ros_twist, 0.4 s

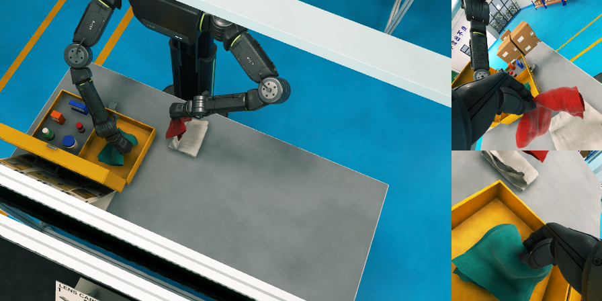R 492 -56 62, 0 -34 -94, 0 94 -34, 1, tips 14 33 103, 19 48 105, 6 47 104, -8 36 47, -18 35 43. L 320 137 227, 0 -4 -100, -11 99 -4, 0, tips 15 -33 105, 19 -46 106, 7 -44 104, -8 -36 47, -18 -35 43. Base. Camera 1027 550 1894, -36 -10 -93, -40 91 6

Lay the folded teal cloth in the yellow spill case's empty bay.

right_twist: {linear: {x: 0.000, y: 0.027, z: -0.062}, angular: {x: -0.11, y: 0.00, z: 0.00}}
right_gripper: {position: 0.000}
right_thumb: {thumb_x: 0.000, thumb_y: 0.000, thumb_z: 0.000}
right_index: {index_x: 0.000, index_y: 0.000, index_z: 0.000}
right_middle: {middle_x: 0.000, middle_y: 0.000, middle_z: 0.000}
right_ring: {ring_x: 0.000, ring_y: 0.000, ring_z: 0.000}
right_little: {little_x: 0.000, little_y: 0.000, little_z: 0.000}
left_twist: {linear: {x: 0.000, y: 0.001, z: 0.000}, angular: {x: 0.00, y: 0.00, z: 0.00}}
left_gripper: {position: 0.000}
left_thumb: {thumb_x: 0.000, thumb_y: 0.000, thumb_z: 0.000}
left_index: {index_x: 0.000, index_y: 0.000, index_z: 0.000}
left_middle: {middle_x: 0.000, middle_y: 0.000, middle_z: 0.000}
left_ring: {ring_x: 0.000, ring_y: 0.000, ring_z: 0.000}
left_little: {little_x: 0.000, little_y: 0.000, little_z: 0.000}
cmd_vel: {linear: {x: 0.000, y: 0.000}, angular: {z: 0.000}}
